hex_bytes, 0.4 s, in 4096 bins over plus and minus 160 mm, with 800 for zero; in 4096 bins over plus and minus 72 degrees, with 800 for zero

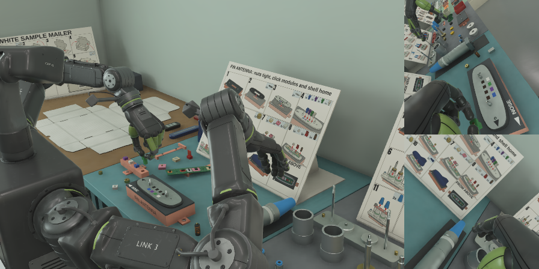R 79 488 873, 0 100 1, 69 -1 73, 96, tips 15 -12 123, 21 106 124, 4 106 125, -13 107 122, -28 104 102. L -181 546 1124, -1 100 1, -71 -1 71, 2, tips 18 -34 106, 19 -56 108, 6 -45 63, -10 -42 56, -22 -42 51. Base. Camera 641, -2 40 92, 100 6 0

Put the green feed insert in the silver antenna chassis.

8027FC7FE8008008000008008008008008008008008008008008008008008008008D66808087F881349BFFF800800800800800800800800800800800800800800800800800800
